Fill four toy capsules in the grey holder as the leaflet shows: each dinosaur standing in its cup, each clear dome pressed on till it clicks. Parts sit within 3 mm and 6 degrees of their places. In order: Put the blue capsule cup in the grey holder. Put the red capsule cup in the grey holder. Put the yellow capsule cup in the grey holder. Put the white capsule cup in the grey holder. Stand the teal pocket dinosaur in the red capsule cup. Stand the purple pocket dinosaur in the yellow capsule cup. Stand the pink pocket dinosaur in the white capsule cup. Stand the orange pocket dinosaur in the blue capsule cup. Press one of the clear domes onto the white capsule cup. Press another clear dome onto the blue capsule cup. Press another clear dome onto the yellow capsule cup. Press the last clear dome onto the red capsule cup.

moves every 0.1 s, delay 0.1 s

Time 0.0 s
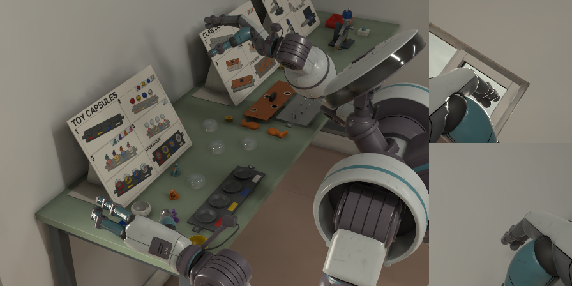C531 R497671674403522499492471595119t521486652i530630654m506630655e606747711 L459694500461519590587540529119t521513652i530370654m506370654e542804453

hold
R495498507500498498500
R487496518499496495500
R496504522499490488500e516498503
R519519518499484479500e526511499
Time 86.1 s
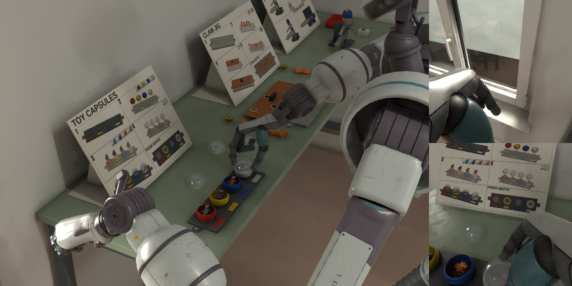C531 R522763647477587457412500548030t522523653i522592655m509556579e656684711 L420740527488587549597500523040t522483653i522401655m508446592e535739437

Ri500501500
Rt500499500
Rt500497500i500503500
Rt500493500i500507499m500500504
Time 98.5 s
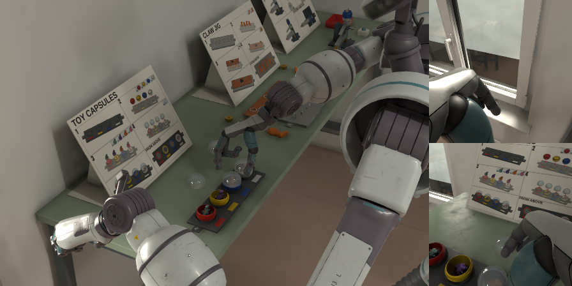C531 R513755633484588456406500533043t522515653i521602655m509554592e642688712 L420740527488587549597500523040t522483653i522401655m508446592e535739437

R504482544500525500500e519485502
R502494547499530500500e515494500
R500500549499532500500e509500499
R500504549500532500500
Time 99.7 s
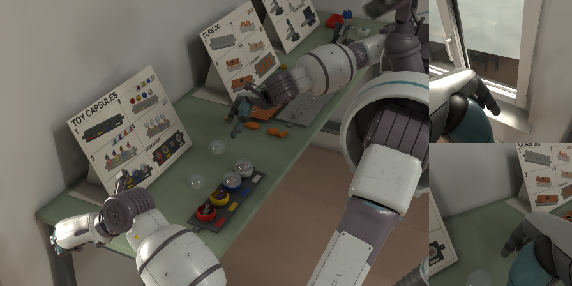C531 R514753686452588493486501599043t522515653i521601655m509554592e647688711 L420740527488587549597500523040t522483653i522401655m508446592e535738437

hold
hold
R492511501
R483522501
R477532501
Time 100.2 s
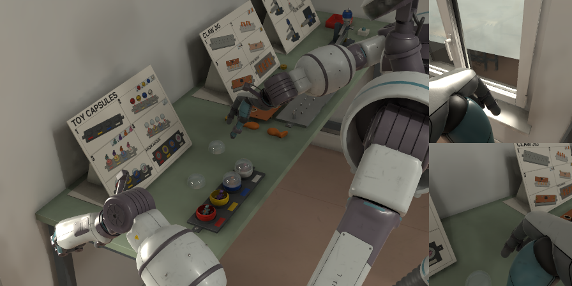C531 R513754686453588494487500599043t522515653i521601655m509554592e645690711 L421739527488587549597500523040t522483653i522401655m508446592e535739437

R476534501e478523493
R481530500e482519494
R487520499e488513495
R495510499
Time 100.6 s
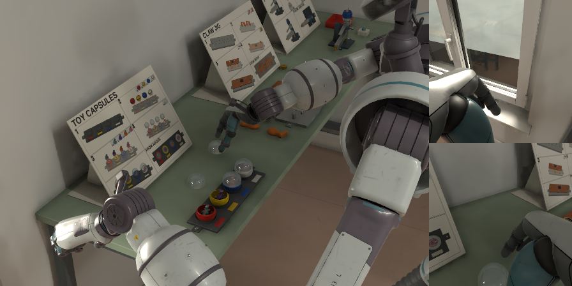C531 R503768686453588493486500599043t522515653i521601655m509554592e637699708 L420740527488587548597500523040t522483653i522401655m508446592e534739437

R499503499
hold
R500500500
Rt500501500i500499500
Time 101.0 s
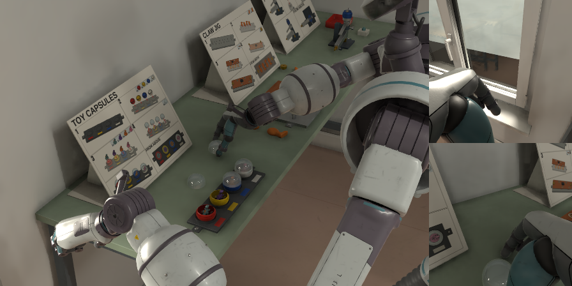C531 R502771686453588494487500599043t522515653i521601655m509554592e635701707 L421740527488587549597500523040t522483653i522401655m508446592e535739437

Rt500505500i500495500
hold
Rt500504500i500495500
Rt500504500i500495500
Ri500494500
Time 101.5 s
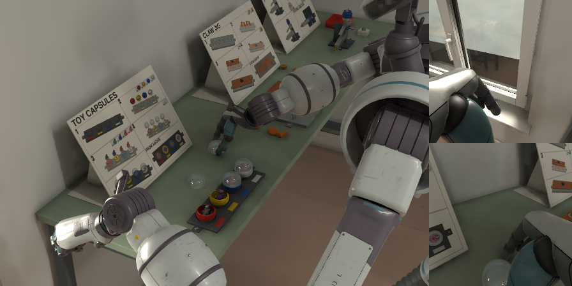C531 R502771686453588494487500599036t522519653i521597655m509554592e635701707 L420740527488587549597500523040t522483653i522401655m508446592e535739437

Rt500504500i501494500
Rt500500499i500498500
Rt500506499i501493499m500500499
Rt501513498i502487497m500499496
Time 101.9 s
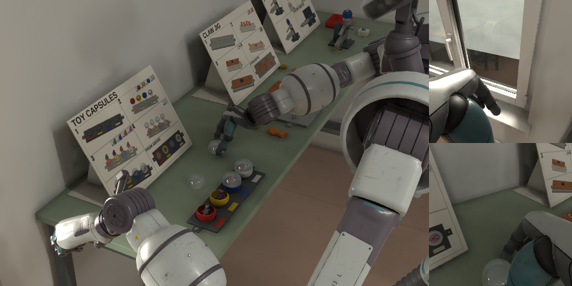C531 R502771686453588494487500599032t522521653i522593655m509554592e635701707 L420740527488587549597500523040t522483653i522401655m508446592e535739437

R500498500t501517498i502483497
R502489500i502485497m500500496
R504478500t501518497i502484497m500500496
R506465495500498500500m500500496
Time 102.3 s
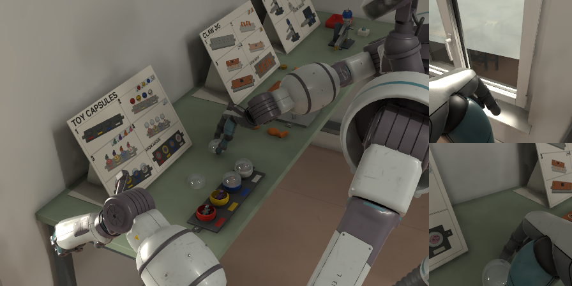C531 R502769686453588494487500599029t522522653i522590654m509554588e636700708 L420740527488587549597500523040t522483653i522401655m508446592e535739437

R507457488500495500500m500500496e508479508
R506461473500489500500m500500496e507480508
R504473459500482500500e506486505
R503484449500478500500m500500497e503493502
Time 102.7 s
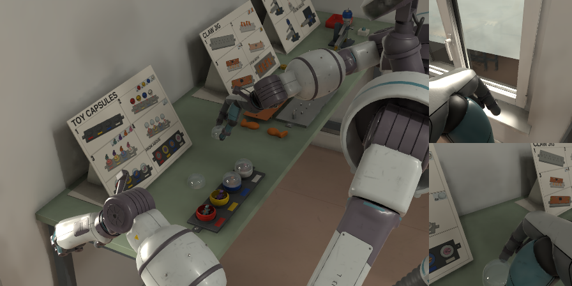C531 R505753680453588490479499598028t522523653i522590654m509554583e639693711 L421740527488587549597500523040t522483653i522401655m508446592e535739437

R502488446500477500500e500497500
R502494445499477500500m500501498e497500499
R501496445499477500500e494502499
R501498444499476500500m500502498e491504498
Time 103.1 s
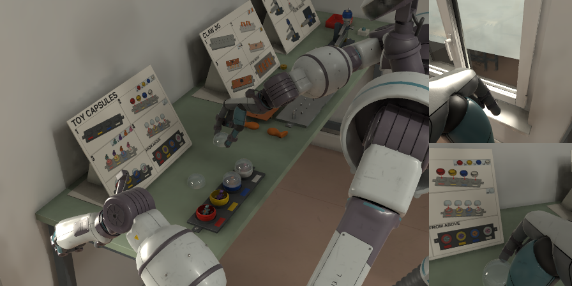C531 R506747658458588476449499586028t522523653i522590654m509554580e639691711 L420740527488587549597500523040t522483653i522401655m508446592e535739437

R500499444499476500500e488505499
R500502444499477500500e485507498
R501504447499478500500e484508497
R500503457499482500500
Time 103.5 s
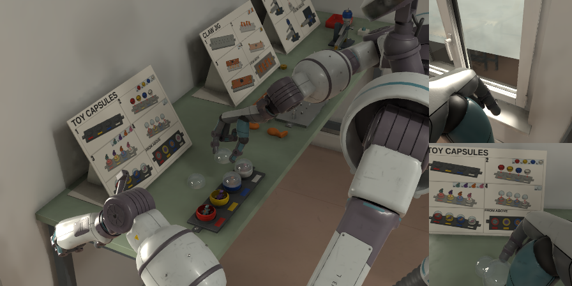C531 R507747634469588464424499565029t522523653i522590654m509556578e633694710 L421740527488587548597500523040t522483653i522401655m508446592e534739437

R500504470499487500500
R500503484499493500500
R501501495499497500500
hold
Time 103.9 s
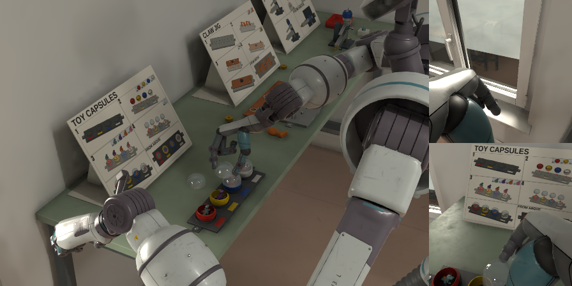C531 R507748620477588459413500549029t522523653i522590654m509556578e628697709 L420740527488587549597500523040t522483653i522401655m508446592e534739437

R500500500
hold
hold
R497506495
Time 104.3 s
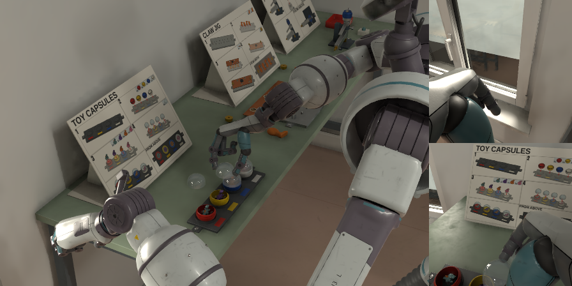C531 R507748619477588458412500548029t522523653i522590654m509556578e629697709 L420740527488587549597500523040t522483653i522401655m508446592e535739437

R494513489
R491518484
R490520484
R493521487e488516491
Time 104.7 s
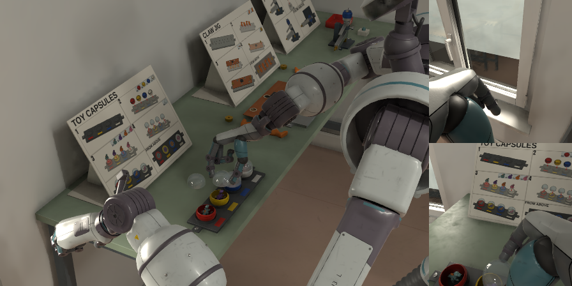C531 R504754615477588458412500548029t522523653i522590654m509556578e625702707 L421740527488587548597500523040t522483653i522401655m508446592e535739437

R496519491e492511494
R498514496
R500510499
R500508500
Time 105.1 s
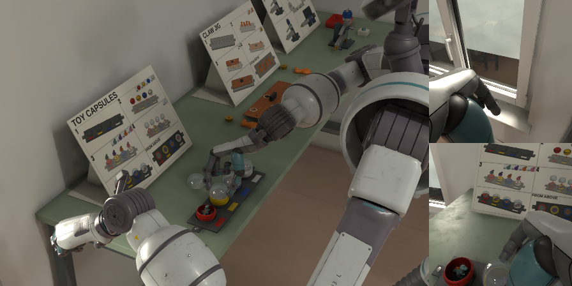C531 R503761611477588458412500548030t522523653i522590655m509556578e621707704 L420740527488587549597500523040t522483653i522401655m508446592e534739437

R500508500
R500508500
R500508500
R500510500
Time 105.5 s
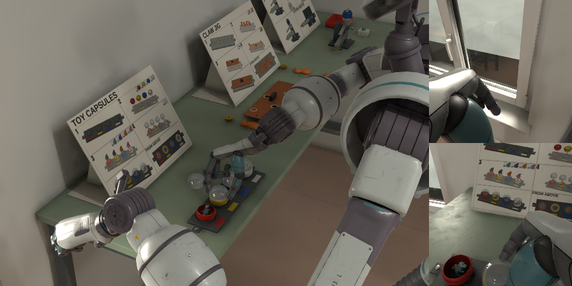C531 R503763612477587458412500548031t523522653i522590655m509556578e622708704 L421740527488587549597500523040t522483653i522401655m508446592e534739437

R500512500
hold
hold
R500506499
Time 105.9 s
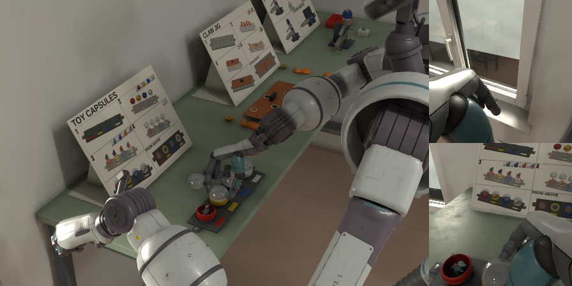C531 R503764612476587457412499548031t524522653i523591654m509556578e622708703 L421740527488587549597500523040t522483653i522401655m508446592e535739437

R500502499
R499500499
R499498499
R500498499500498500500
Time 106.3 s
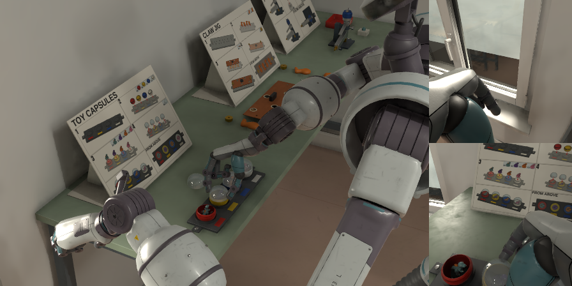C531 R503763612477588458412500548031t523522653i522590654m509556578e622708703 L420740527488587549597500523040t522483653i522401655m508446592e535739437

R500499499500496500500
R499499499500493500500
R499499499500491500500
R499500500500492500500e499488505
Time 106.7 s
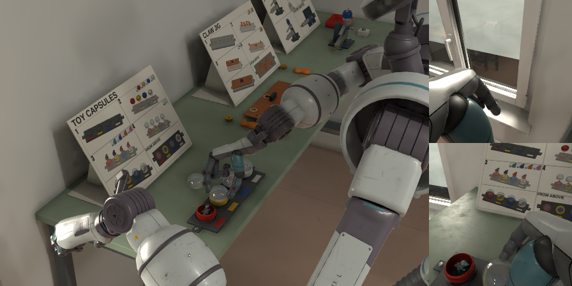C531 R503763611480588456409500541031t522522653i522591654m509556578e622707704 L420740527488587549597500523040t522483653i522401655m508446592e534739437

R500501500500494500500
Rt502517498i502483497
hold
hold
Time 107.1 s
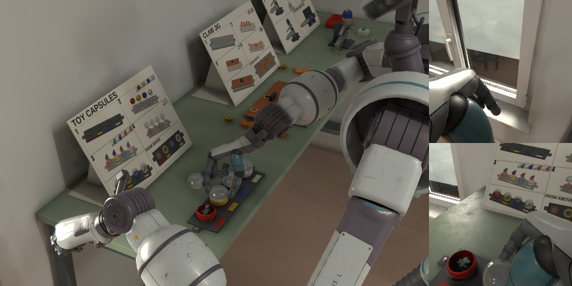C531 R503763611483588455406500535031t522523653i522591655m509556578e622703706 L420740527488587549597500523040t522483653i522401655m508446592e535739437

hold
Rt502513498i502487498
Rt501504499i501495499
Rt500499500i500501500
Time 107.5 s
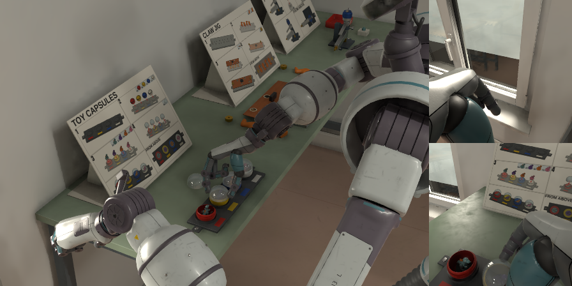C531 R503763611483588455406500535031t522523653i522591655m509556578e622703706 L420740527488587549597500523040t522483653i522401655m508446592e535739437

hold
Rt500499500
Ri500501500
Rt500497500i500503500
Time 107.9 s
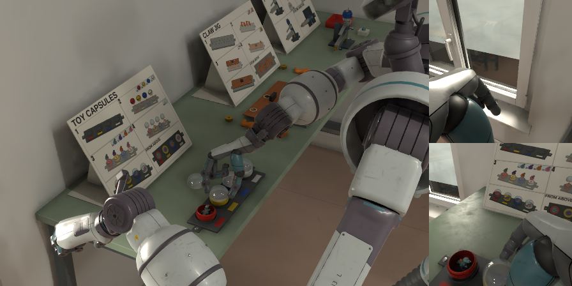C531 R503763611483588455406500535034t522521653i522593655m509556578e622703706 L420740527488587549597500523040t522483653i522401655m508446592e535739437

Rt500493500i500507500m500499504
Ri500508500m500498509
Ri500505500m500498509
Rt500499500m500499509
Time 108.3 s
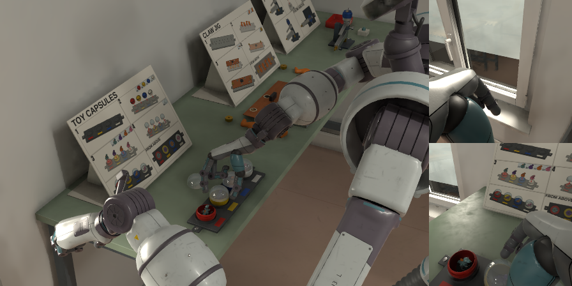C531 R503763611483588455406500535042t522515653i522600655m509554585e622703706 L420740527488587549597500523040t522483653i522401655m508446592e535739437

Rm500500506
R500498501t499501500
R501488504m500501502
R503476510500501500500
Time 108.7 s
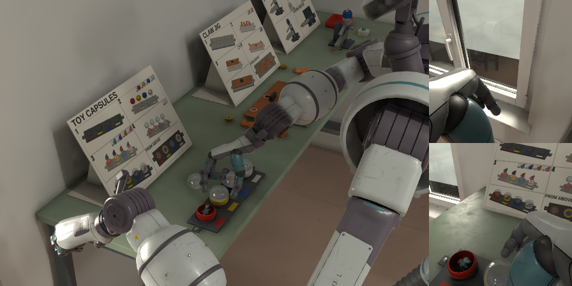C531 R503762611483588455406500535043t522515653i522601655m509554592e622703706 L420740527488587549597500523040t522483653i522401655m508446592e535739437

R502469521500509500500
R500470531500518500500e510487507
R496482535500526500500e505497502
R492495536500531500500
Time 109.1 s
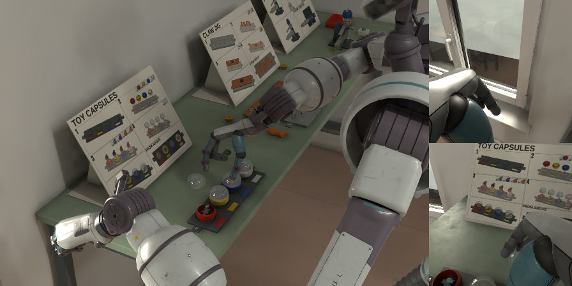C531 R503750621475588459414499551043t521515653i522601655m509555593e625698709 L421740527488587549597500523040t522483653i522401655m508446592e535739437

R490504535500533499500
R491509534500533499500
R492509528501527500500e485519490
R494509520501520500500e486514492
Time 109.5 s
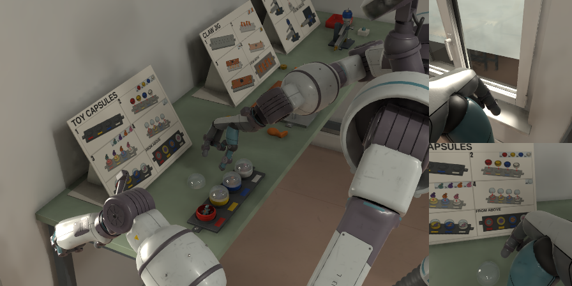C531 R499751637460587472445501584043t521515653i522601655m509555593e624704706 L420740527488587549597500523040t522483653i522401655m508446592e535739437

R497506510501511500500
hold
R500501500501501500500
hold
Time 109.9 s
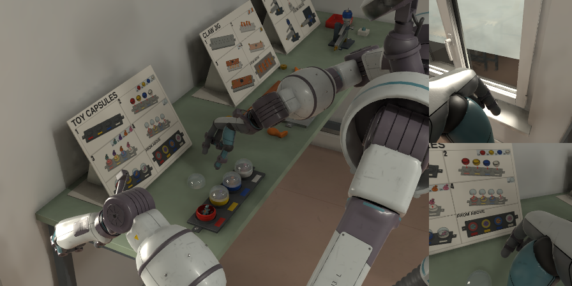C531 R497753641456587479457500590043t521515653i522601655m509555593e620707704 L420740527488587549597500523040t522483653i522401655m508446592e535739437

R498502500
R491511498
R484521496
R479531494e483517488
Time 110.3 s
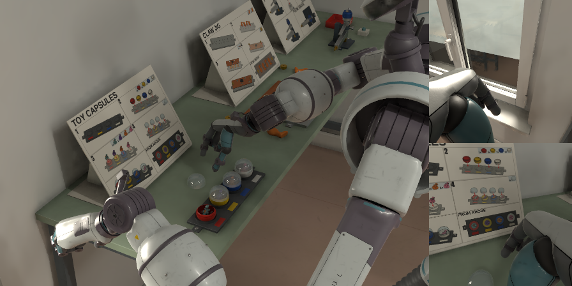C531 R495756640456588479457500590043t521515653i522601655m509555593e619709703 L421740527488587548597500523040t522483653i522401655m508446592e535739437

R477534493e482517487
R482529494
R488520495
R495511498
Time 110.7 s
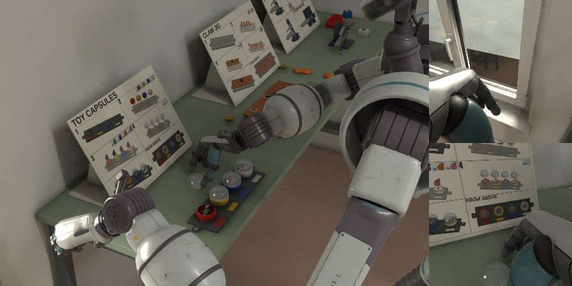C531 R487769638457588479457500590043t521515653i522601655m509555593e612716698 L420740527488587548597500523040t522483653i522401655m508446592e534739437

hold
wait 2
Rt500502500i500498500
Rt500505500i500495500
hold
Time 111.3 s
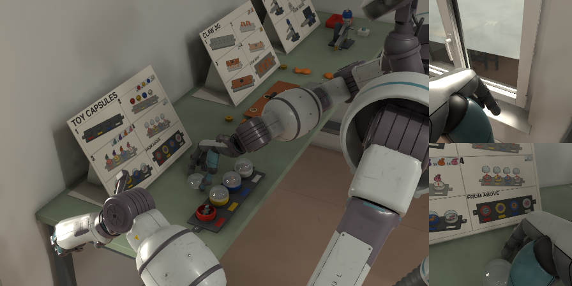C531 R486770637456588479457500590042t521515653i522601655m509555593e611718696 L420740527488587549597500523040t522483653i522401655m508446592e535739437

Rt500504500i500495500
Rt500504500i500495500
Rt500504500i500495500
Rt500504500i500495500
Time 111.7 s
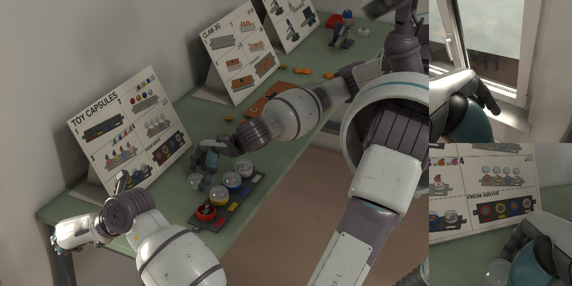C531 R486770637456587479457500590034t521521653i522594655m509555593e611718696 L420740527488587549597500523040t522483653i522401655m508446592e535739437

Rt500503500
Rt501509499i501491499m500500497
Rt501515497i502485497m500499496
R500498500t501516497i502485497
R502487501t501518497i502482497m500500496
R504474500m500500496e499489507
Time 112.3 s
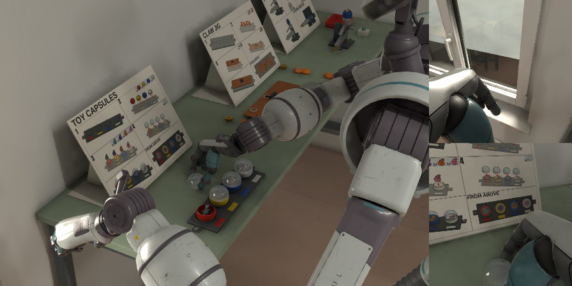C531 R486770637456587479457500590029t521523653i522591655m509554589e611717696 L420740527488587549597500523040t522483653i522401655m508446592e535739437

R508460493500496499500m500500496e499482511
R511454483500490499500m500500496e500479512
R513462467500482500500e501482510
R514476451500474500500m500500496e499487507
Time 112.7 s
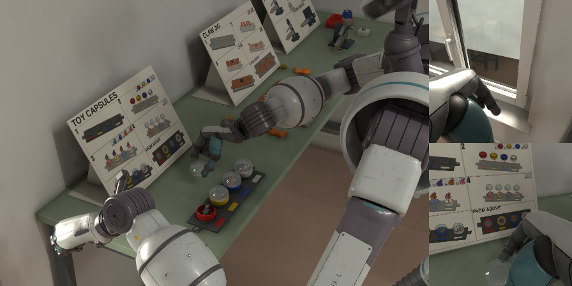C531 R489755634458588477451500587029t521523653i522590655m509554584e612711700 L420740527488587549597500523040t522483653i522401655m508446592e534739437

R514488443500470499500e497492504
R513493443500471500500t502517497m500501497e494494501
R511499452499476500500e493496500
R508501466499482500500
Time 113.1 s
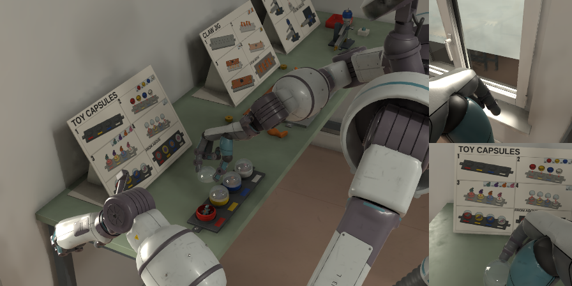C531 R495748611470588463422499562029t521523653i522590655m509554580e610707702 L420740527488587549597500523040t522483653i522401655m508446592e535739437

R504501482499489499500
R501500493499496500500
hold
R500501500499500500500
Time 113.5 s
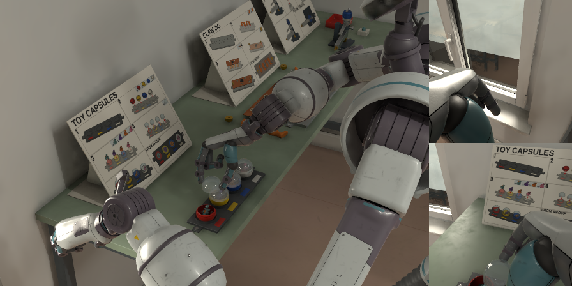C531 R498748602477588459412500548029t521523653i522590655m509555579e608707702 L420740527488587549597500523040t522483653i522401655m508446592e534739437

R500501500
R497507494
R494513488
R492518484
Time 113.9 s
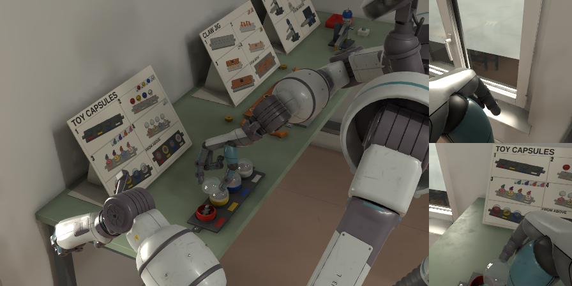C531 R497749601477588458412500548029t521523653i522590655m509555579e607708701 L421740527488587549597500523040t522483653i522401655m508446592e535739437

R491520484
R493521486
R495520491e495510492
R498515496
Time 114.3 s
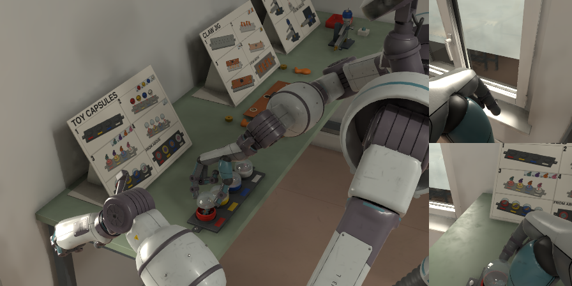C531 R494758594477588458412500548029t521523653i522590655m509555579e603715696 L420740527488587548597500523040t522483653i522401655m508446592e534739437

R499510499
R501508500
R500508500
R500509500
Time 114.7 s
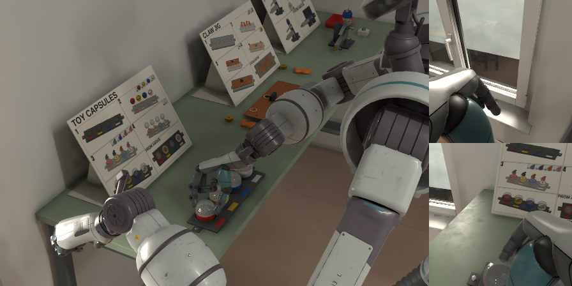C531 R493762593477588458412500548030t521523653i522591655m509555579e603717694 L420740527488587549597500523040t522483653i522401655m508446592e535739437

R500510500
R500513500
R500515500
hold
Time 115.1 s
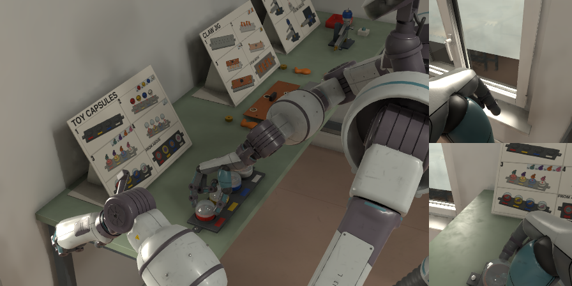C531 R493763594476587458412499548031t523522653i522591655m509555579e604717694 L421740527488587549597500523040t522483653i522401655m508446592e535739437

hold
R500509498
R500505498
R499502498
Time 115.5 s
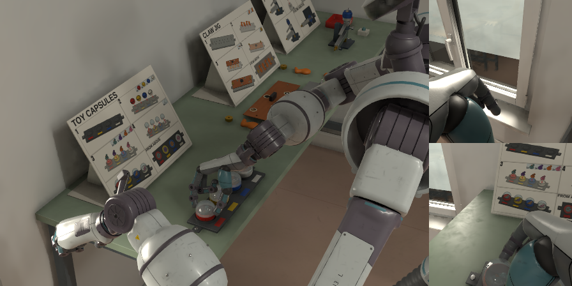C531 R493763594476587458412499548031t524522653i522591655m509555579e604718694 L421740527488587549597500523040t522483653i522401655m508446592e535739437

R500500498
R501500498500499499500
R501501498500498500500e498496502
hold
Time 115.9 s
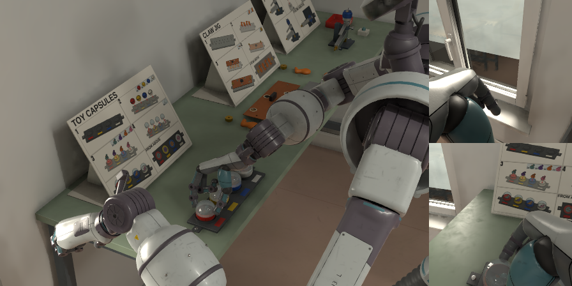C531 R493763593477588458412500548030t522523653i522591655m509555579e603718694 L420740527488587549597500523040t522483653i522401655m508446592e535739437

hold
hold
R500500500500500500500
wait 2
Rt503517497m500501499
Rt501510499i501489498
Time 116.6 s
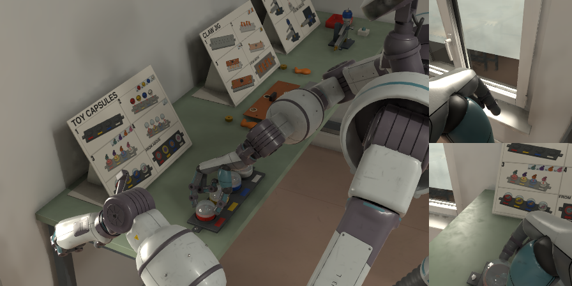C531 R494763593477588458412499547030t521523653i522591655m509555579e603717695 L420740527488587549597500523040t522483653i522401655m508446592e534739437

Rt500502500i500498500m500499500
Rt499500500i500501500m500499501
Rt500499500
Ri500501500
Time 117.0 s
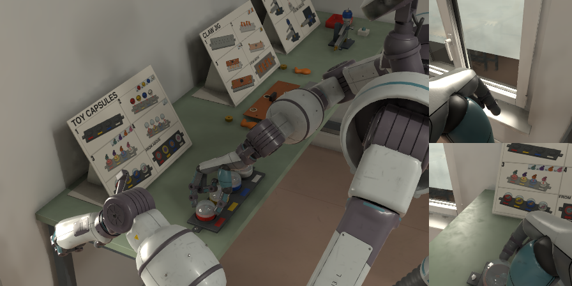C531 R494763593477588458412499547032t521521653i522593655m509555579e603717695 L420740527488587549597500523040t522483653i522401655m508446592e534739437

Rt500499500
Rt500496500i500504500
Rt500492500i500509500m500499505
Ri500509499m500500507
Rt500497500i500504499m500500507
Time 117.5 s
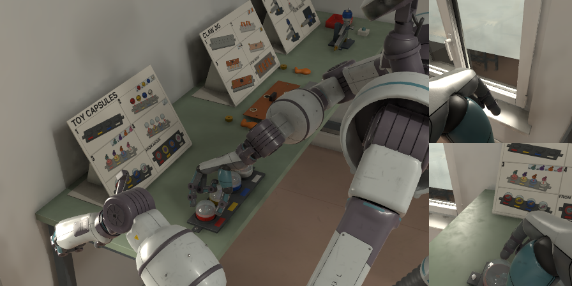C531 R494763593477588458412499547041t521516653i521600655m509554582e603717695 L420740527488587549597500523040t522483653i522401655m508446592e535739437

Rm500500508
Rt500501500i500499500m500500506
R501497501m500500505
R503489503500499499500
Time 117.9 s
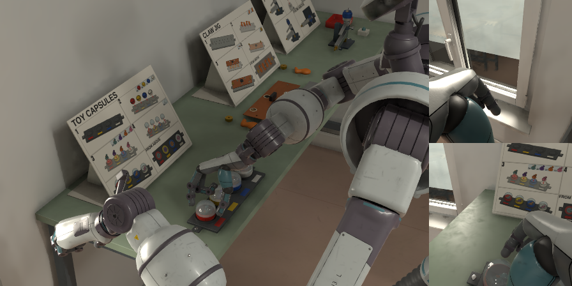C531 R494763593477588458412499547043t521514653i521601654m509554591e603717695 L420740527488587549597500523040t522483653i522401655m508446592e534739437

R505477508
R508464515e507476516
R511456522e512469521
R513454527e517466523
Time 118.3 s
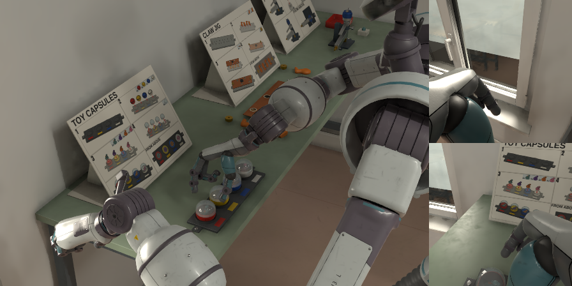C531 R496751598478588457411500546043t521514653i521601654m509554593e605711699 L420740527488587549597500523040t522483653i522401655m508446592e535739437

R513460527e520468520
R510469522e517474515
R507480514e512482510
R503492506e506492505
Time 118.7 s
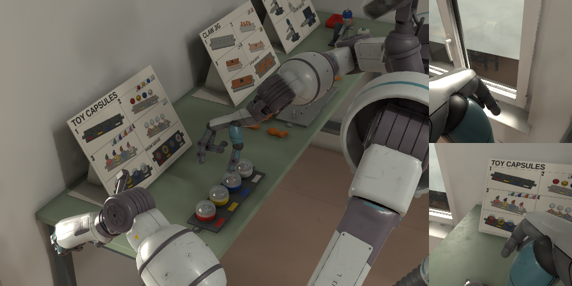C531 R501736608478588457411500546043t521514653i521601654m509554593e612698707 L421740527488587549597500523040t522483653i522401655m508446592e534739437

R500497502
hold
R500501500
hold
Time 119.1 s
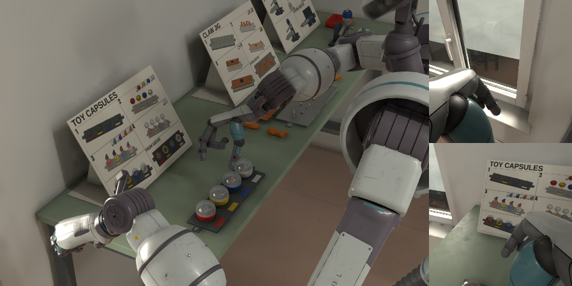C531 R501735609478588457411500546043t521514653i521601654m509554593e614696708 L420740527488587549597500523040t522483653i522401655m508446592e535739437

hold
hold
hold
hold
